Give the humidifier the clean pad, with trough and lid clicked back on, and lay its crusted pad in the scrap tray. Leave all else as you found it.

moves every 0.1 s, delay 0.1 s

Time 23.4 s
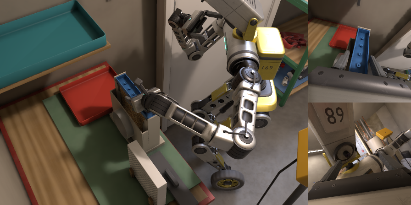C551 R563707516566465433441532426110e554790571 L482738451455557569584500554060e572725388

hold
L500500500
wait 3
L500498499
L500494499
L500481499
L500469500e494490503
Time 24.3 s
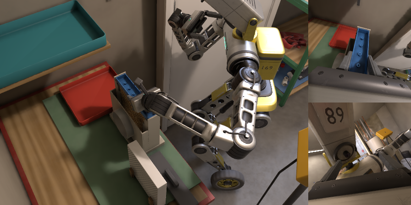C551 R562707516566465433441532426110e554790571 L482738451456558569584500554044e572725388

L501470500
L500487500
L499496499
hold
hold
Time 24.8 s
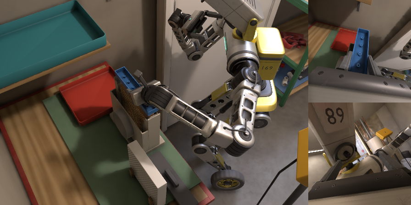C551 R563707516566465433441532426110e554791571 L482728451455557569584500555044e570722389

hold
L509499493
L519498483
L531496472499500500500
L539495466
L542494463498501499500
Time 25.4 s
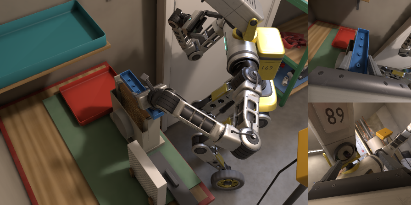C551 R563707516566465433441532426110e554791571 L489727444455558568584500555044e577725387

L543495462498501499500
L543495462498501499500
L543495462498501499500
L541496463498501499500e523514502
L540498464498500499500e519515503
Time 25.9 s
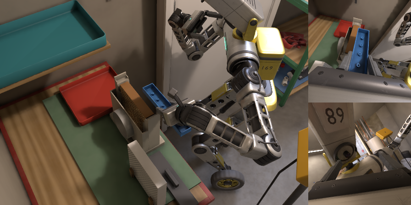C551 R563707516566465433441532426110e554791571 L512724424456560567584502554044e595733386

L535506468
L528517473
L519530479
L512540484
L507549489501500501500e524517510
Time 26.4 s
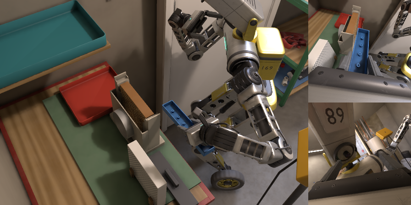C551 R563707516566465433441532426110e554791571 L529731408457562566584502554044e608741388

L504553492502500501500e522518511
L503555493502500501500e519516511
L503555493501500501500e516513510
L502556492501499501500e512513509
L502556492501499501500e509512508
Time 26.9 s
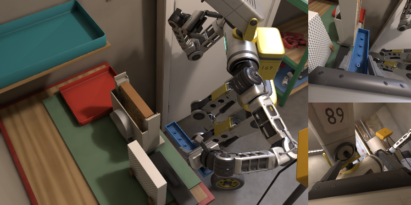C551 R563707516566465433441532426110e554790571 L532759404456559568584502554044e619749394

L502555495e506511507
L501551497501500500500e502510505
L500543499e499509503
L500533500
L500521500
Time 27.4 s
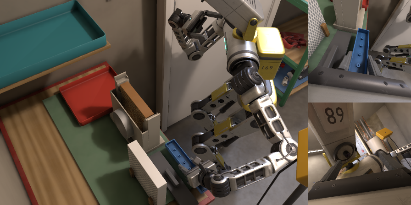C551 R563707516566465433441532426110e554790571 L532787402455557569584501554044e621755397

L500511500
L500505500
L500504500
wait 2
L500501499500500500500
hold
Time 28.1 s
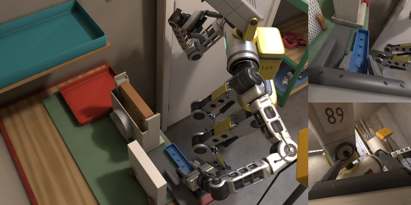C551 R563707517566465433441532426110e554791571 L532792402455557569584501554044e620756397

hold
L500501500
L500500500
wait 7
L500500500500500500516
hold
hold
hold
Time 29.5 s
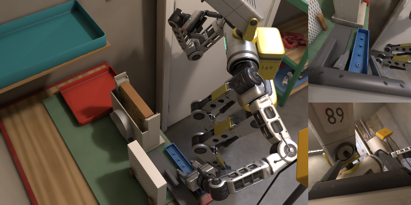C551 R563707516566465433441532426110e554790571 L532792401455557569584501554060e621755397

L500499500
L501494499
L501487499499500501500
L499475500
L495464501499500499500
L489458506e492491493
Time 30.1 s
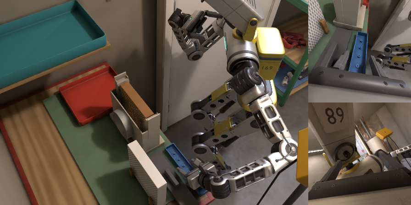C551 R563707516566465433441532426110e554790571 L532787401454557568584502554060e621754397

L484457511498500499500e488492492
L479457514498500499500e483488489
L477458516498500498500e477484487
L476457517498501498500e476484488
L477457517497501498500e472482488
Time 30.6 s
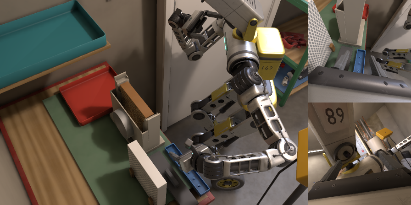C551 R563707516566465433441532426110e554791571 L523764407456561566584501554060e614747392

L477457517e469480489
L476458517498500498500e468480491
L476458517497500498500e466480493
L476461518497500499500
L476468521498500499500
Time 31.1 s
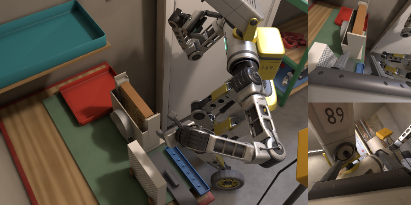C551 R563707516566465433441532426110e554790571 L510741416460566563585501553060e597737386

L474476525498500498500
L473485531497500498500
L472493535497499498500
L471500539497499498500
L472505540497499498500
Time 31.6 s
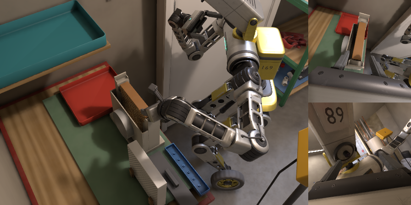C551 R563707516566465433441532426110e554790571 L496729431462571560585500553060e580725386

L477506533497499498500
L484504523
L491502512
hold
hold
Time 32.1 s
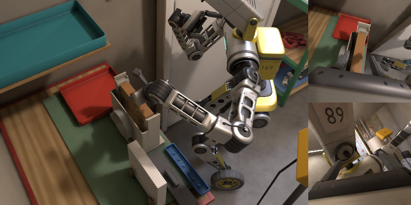C551 R563707516566465433441532426110e554790571 L486731446464574556584500554060e568718390

hold
hold
hold
hold
L498507502
L497515505
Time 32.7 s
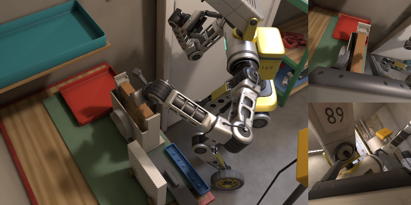C551 R563707516566465433441532426110e554790571 L486731446463574556584500554060e568718390

L495523507
L494527508499500499500
L495527508
L496523507
L497517504
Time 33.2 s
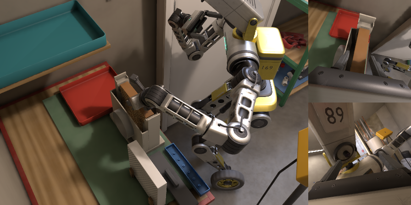C551 R563707516566465433441532426110e554790571 L483744450464575556584500554060e566720390

L498511503
L499505502
hold
hold
L500500499500500500471
hold
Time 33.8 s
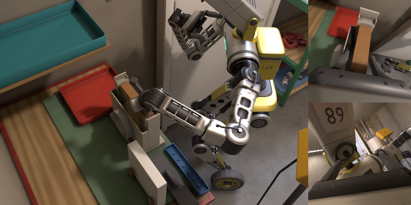C551 R563707516566465433441532426110e554790571 L482748451464575556584500554060e566721390

hold
L500500500
hold
L500500500500500500493
L500500500500500500504
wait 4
L500494500
L500486500
L500472501
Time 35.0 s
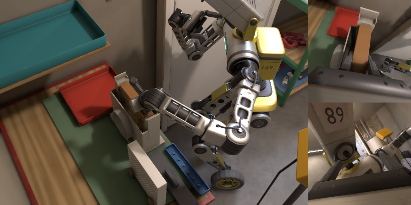C551 R563707516566465433441532426110e554790571 L482748451464575556584500554038e566721390

L500459500e495486504
L500450500
L500446500
L500445501
L500444501
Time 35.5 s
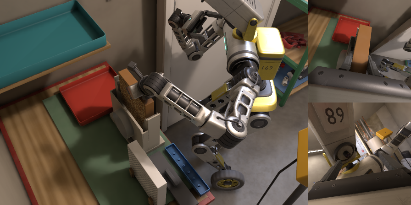C551 R563707516566465433441532426110e554790571 L482726451464575556584500554038e562714393

L500444501e489474514
L500446500
L500456500
L500470500
L500484500
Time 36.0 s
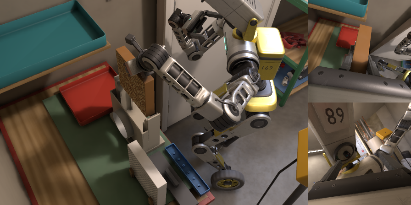C551 R563707516566465433441532426110e554791571 L482698451464575556584500554038e556701401

hold
hold
hold
hold
L504493510500497501500
L509487522499494502500
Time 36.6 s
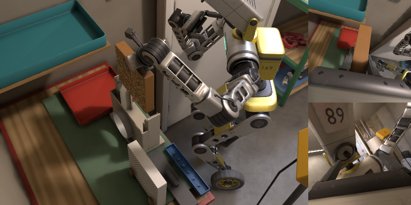C551 R563707516566465433441532426110e554791571 L482694451464575556584500554038e555699402

L516487535498491502500
L519493543498489503500
L518499545498489503500e505485506
L515503544498490503500e503483509
L509511542497492503500
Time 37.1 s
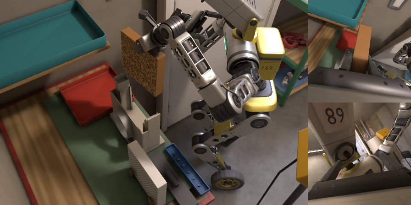C551 R563707516566465433441532426110e554791571 L490690469452575546574506567038e557694404

L504519539496495503500
L498527536496498504500
L494533534496500504500
L491538534496501504500
L490539533496501504500e484496517
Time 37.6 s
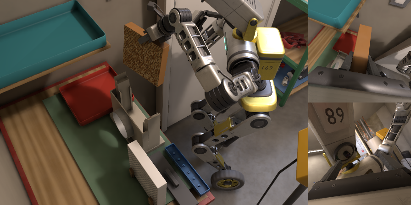C551 R563707516566465433441532426110e554791571 L491702490443574537567515573038e553689410

L490539533496501504500e483495520
L491539532496502504500e481496523
L490539533496502504500
L489539532496501504500
L488539530495501504500
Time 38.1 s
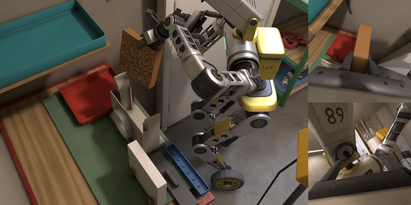C551 R563707516566465433441532426110e554790571 L485723508439572533567526569038e543687422

L486537526494502505500
L480534518493502507500
L474531508492502508500e485507523
L467527496491502510500
L462522487490502512500
